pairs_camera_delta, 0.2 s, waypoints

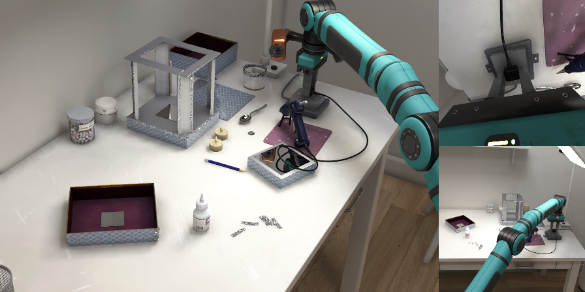R 257 -163 1908, -4 84 54, -49 46 -74, 29. Camera 1714, 4 -84 -54

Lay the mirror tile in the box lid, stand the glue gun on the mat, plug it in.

position x=-1 y=+13 z=+9 rotation rx=-0.2 ry=+0.2 rz=-0.3 grip=-29
